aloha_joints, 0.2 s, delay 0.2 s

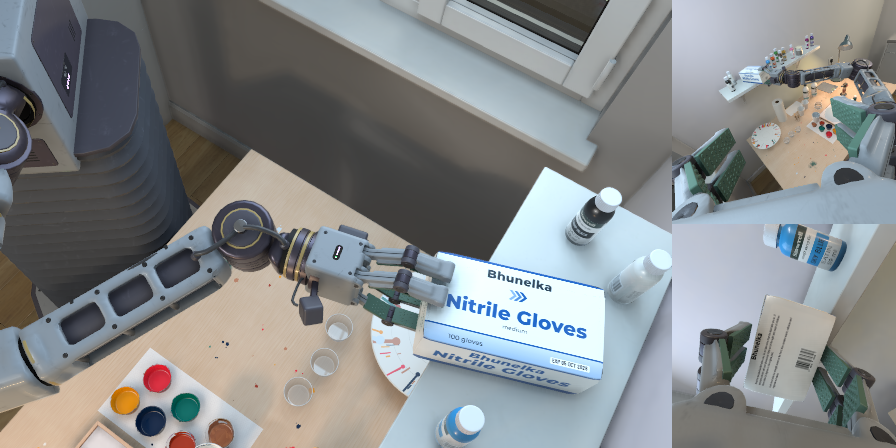R joints 56 96 -44 119 16 -51 -11, 624 -568 594, 91 -42 1, 1 0 -100, 88. L joints 97 32 -26 113 -73 86 23, 344 22 803, 24 -87 -44, -96 -29 4, 112. Torso joints 400. Camera 453 -804 1264, 9 45 -89, 99 -11 5
[1.691, 0.562, -0.456, 1.964, -1.266, 1.496, 0.398, 1.00, 0.979, 1.674, -0.767, 2.079, 0.275, -0.887, -0.194, 0.78, 0.400]

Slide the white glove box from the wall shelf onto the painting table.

[1.691, 0.563, -0.456, 1.964, -1.265, 1.496, 0.398, 1.00, 0.976, 1.660, -0.764, 2.047, 0.276, -0.866, -0.208, 0.78, 0.400]
